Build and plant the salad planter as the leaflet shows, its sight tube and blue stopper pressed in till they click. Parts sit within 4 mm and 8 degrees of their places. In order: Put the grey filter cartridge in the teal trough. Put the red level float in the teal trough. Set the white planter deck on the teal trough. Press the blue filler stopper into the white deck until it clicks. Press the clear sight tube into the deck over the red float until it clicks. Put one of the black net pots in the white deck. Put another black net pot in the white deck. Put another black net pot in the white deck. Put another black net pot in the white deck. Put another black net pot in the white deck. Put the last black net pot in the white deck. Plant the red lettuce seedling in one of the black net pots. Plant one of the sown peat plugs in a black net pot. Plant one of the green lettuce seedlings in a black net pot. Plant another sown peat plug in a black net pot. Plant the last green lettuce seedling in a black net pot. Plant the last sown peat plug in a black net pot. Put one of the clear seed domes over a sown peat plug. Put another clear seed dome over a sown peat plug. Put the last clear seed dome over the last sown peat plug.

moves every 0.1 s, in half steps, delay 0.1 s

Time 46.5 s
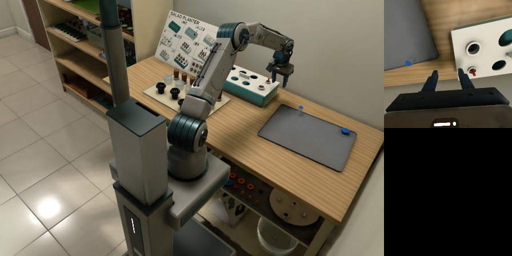C541 R620696561519596518430501571050e543610500

R592510429506510492500
R592512431506510492500
R590514431506510492500
R590514431506510492500
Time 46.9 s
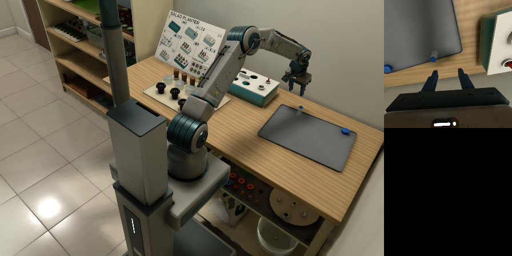C541 R639698546526595520435501576050e552611495

R592516429506510492500
R590518431506510492500
R590518431506510492500
R588520431506508492500e553534468
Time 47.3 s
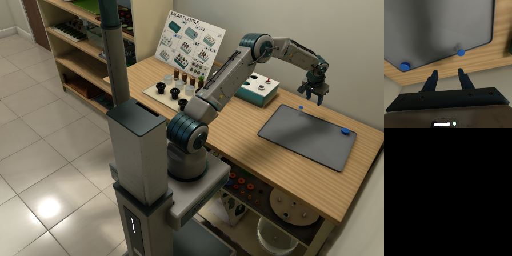C541 R657701532532592522441501580050e563615488

R590522431506508494500e555542466
R590524431506508494500e557546462
R588524431506506494500e557550458
R584524434504506494500
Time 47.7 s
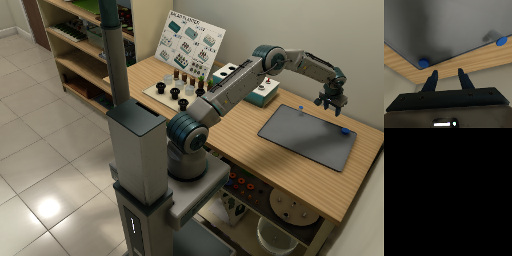C541 R675706518537590524445500584050e574623481

R570520446
R551516459502502498500
R529508477
hold
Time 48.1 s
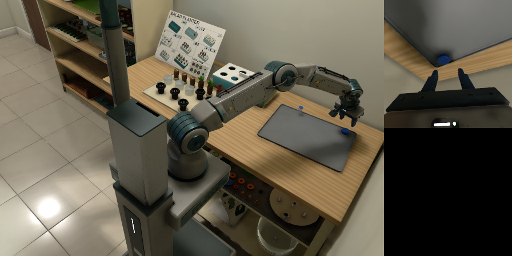C541 R689710507540589524448500585050e583634474

hold
R498498502500502498500
hold
R500500500
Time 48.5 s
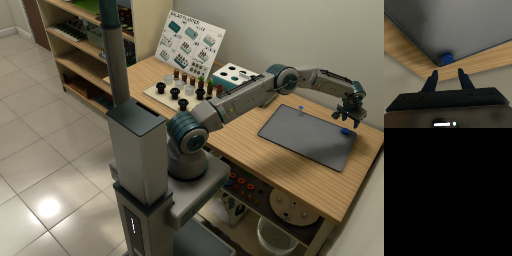C541 R690710506540588525448500585050e584635473

hold
hold
hold
R498530500
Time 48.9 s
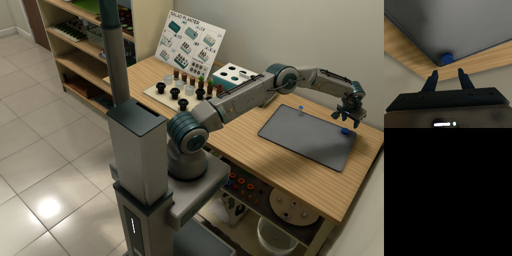C541 R690710506541588525448500586050e584635473

R498558500
R498562498
R500538500
R500514500
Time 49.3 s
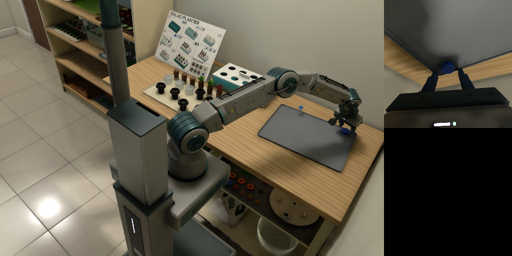C541 R690720506540588524448500586050e585638473

R500506500
hold
R498500500500498500477
hold
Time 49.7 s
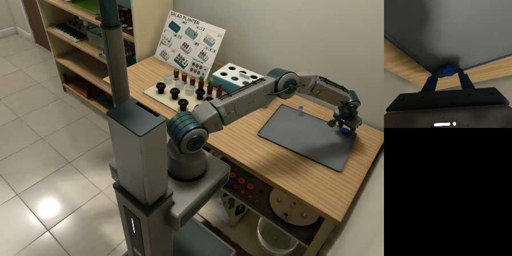C541 R690721506541588525448500586050e586640473

R500500500500500500500
hold
hold
hold
R494474504500500500490
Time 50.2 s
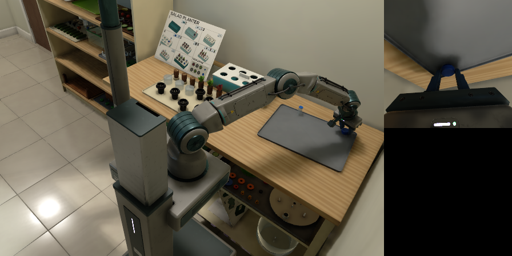C541 R690721506540588525448500585035e586639473

R482450511
R455438531500496500500
R429452548498494500500
R412460561498492500500
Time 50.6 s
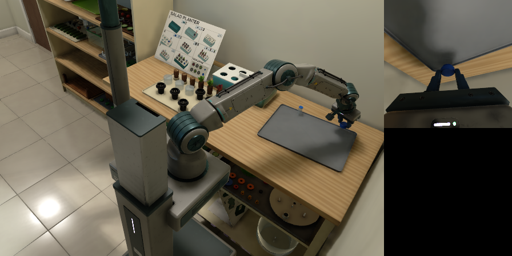C541 R684712510540588526447500585034e582632474

R406462563500492500500
R406464561500492502500
R406468561500490502500
R406470563500490502500
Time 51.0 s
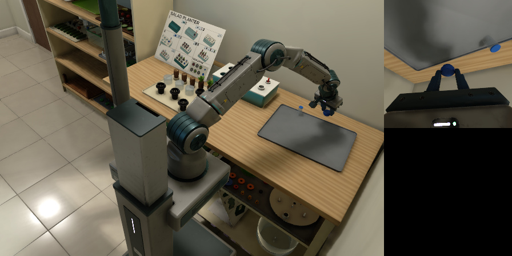C541 R666705522539588527442500582034e570616480

R404472563500488500500e435452526
R404474563500488500500
R404478565498488500500
R406480563498488502500
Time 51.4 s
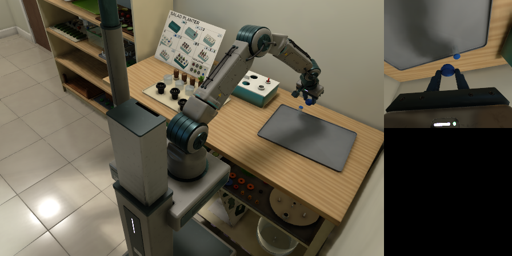C541 R647700535537588531436500577034e557606485

R406482563500488502500
R404484563500488500500
R404484565500488500500
R402488565500490500500
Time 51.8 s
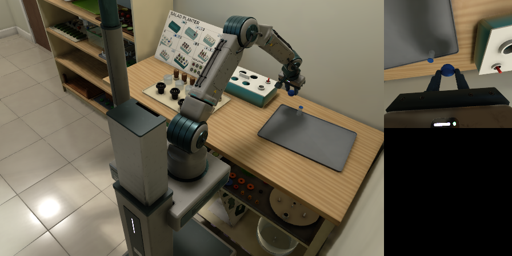C541 R630696546534588533430500572034e545600488

R404490565500490500500
R404494563500492500500
R408496561500492502500
R424500552500494502500
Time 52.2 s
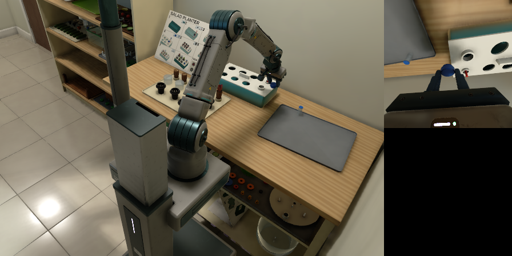C541 R608694561532588535425500567034e534596492

R443500538500496500500
R469500521
R488500508
hold
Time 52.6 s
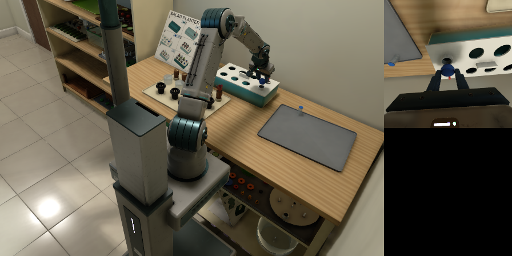C541 R598694568531588536424501565034e526596495

hold
hold
R500508500508500494500
R502518498516500488500
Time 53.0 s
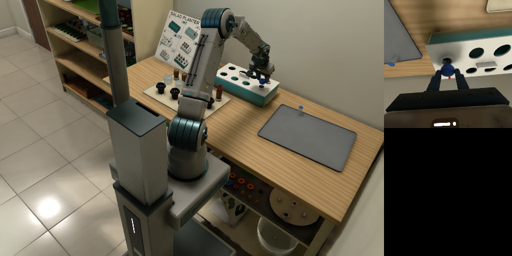C541 R599694568531588536424500565034e526596495

R500522496518500485500
R502516498516500486500
R500512500
R500508498
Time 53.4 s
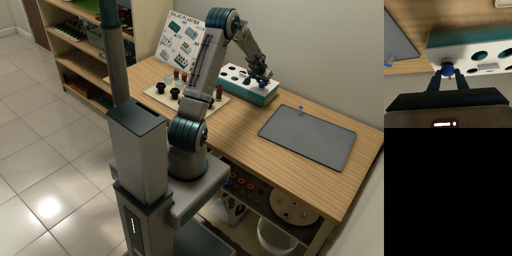C541 R599698568538581545424500565034e530595492

R496506498
R496502496
R496500494500500498500
R496500494
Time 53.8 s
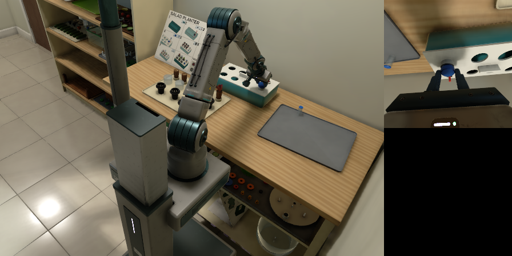C541 R598699567539580546424500565034e531595491

R498504496498500502500
R500506500494500506500
R502506500488500510500
R502506502486500512500e479518529
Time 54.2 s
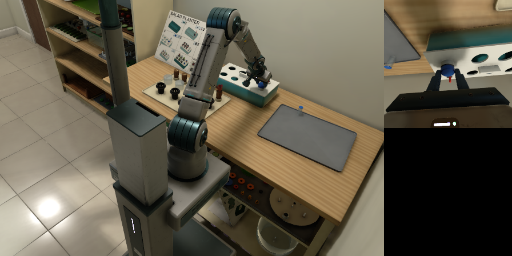C541 R598700567538581544424500565034e531595491

R502506504486500512500
R504506504490500510500
R502502502494500506500
hold
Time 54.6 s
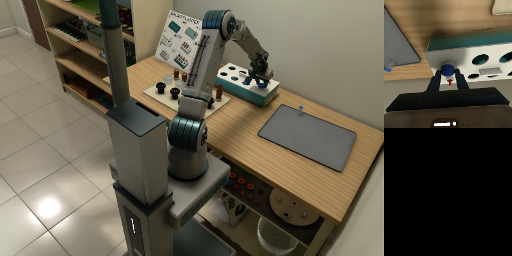C541 R598701568532587537424500565034e528598497

hold
hold
R502510502
R502518502
R502522502
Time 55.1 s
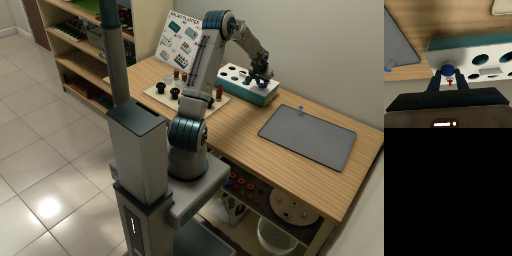C541 R599701568531588537424500565034e528599497

R504526504
hold
R502524504
R502512502
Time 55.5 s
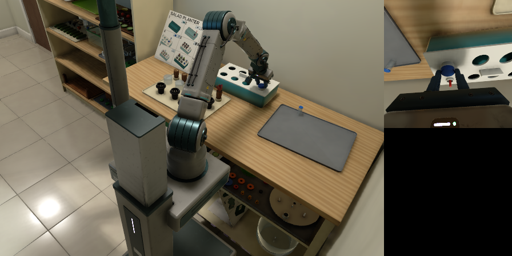C541 R599701568531587537424500565034e528599497

R500502500
R500496500
R500492500
R500490500
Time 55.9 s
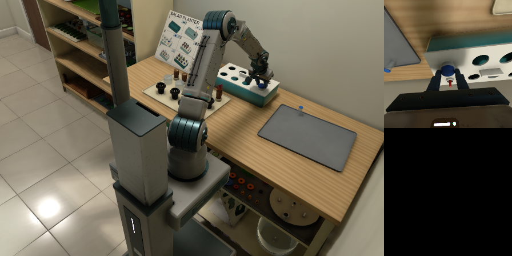C541 R599701568531588537424500565034e528599497

hold
hold
hold
R500502500
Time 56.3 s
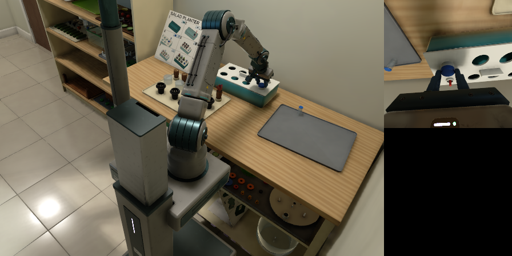C541 R599700568531588536424501565034e527599497

R500506500502500502510
hold
R500504500500500500500
hold
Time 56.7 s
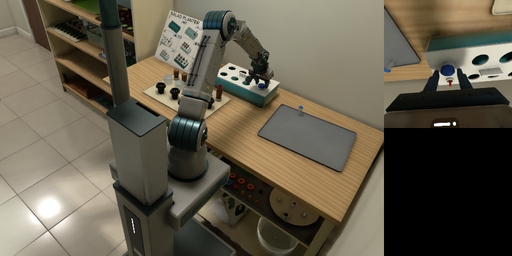C541 R599701568531588537424500565044e528599497

hold
hold
R502476496
R510456492500500502492
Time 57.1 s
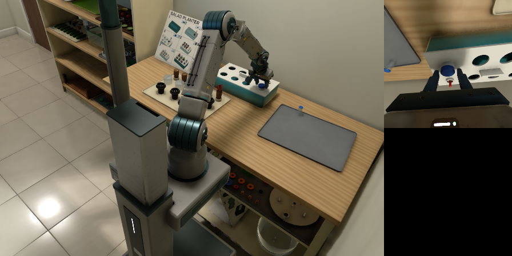C541 R599701568531588536424500565044e528599497

R533452477498500502500
R559472462496502504500
R579490450492502506500
R586502444490504510500
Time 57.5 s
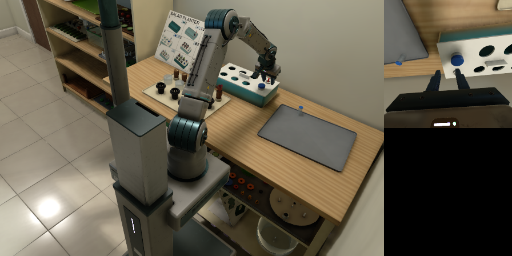C541 R607694562530589535424500565036e530597494

R588512442490504510500e558528500
R586520444490504510500e560534502
R584528446490502510500e562540502
R584532446490502510500
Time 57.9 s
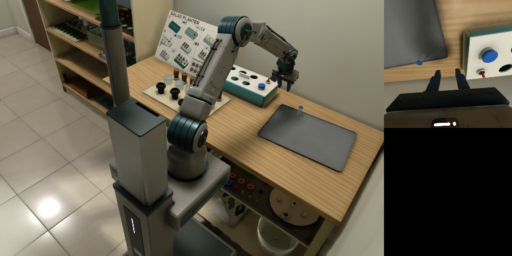C541 R624696551524593527426500567036e541602493

R582538446492502508500
R573542452494504506500
R559538462496502504500
R543528473
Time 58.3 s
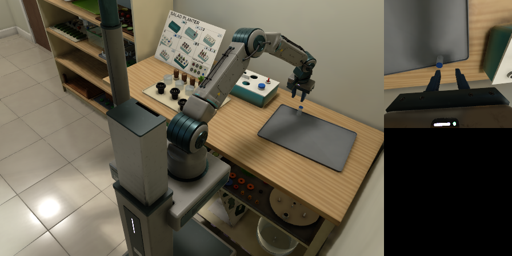C541 R639704541519596521427500568036e555611492

R522514485498500500500
R508504494
hold
R500500500
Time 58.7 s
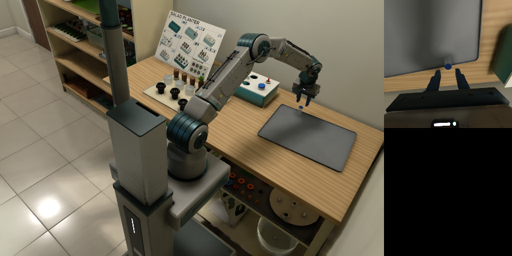C541 R644707538519596520427500568036e560615492

hold
R500510500
R498528502
R498546500
R500550500
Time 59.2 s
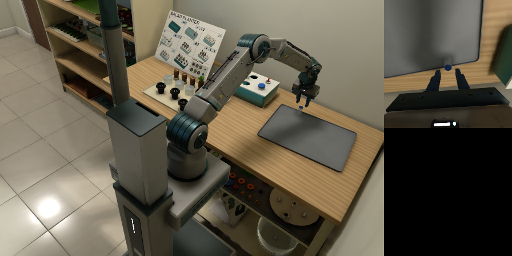C541 R644709538519596520427500568036e560616492

R500546500
R502532500
R500520500
hold
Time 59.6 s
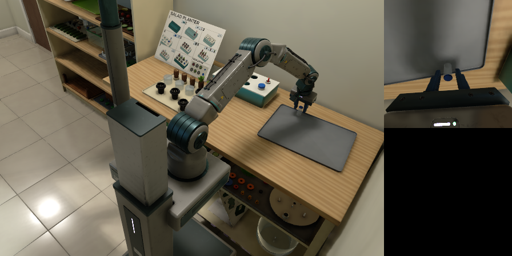C541 R644718538519596520427500568036e562620493

hold
hold
R500498500500500500476
hold
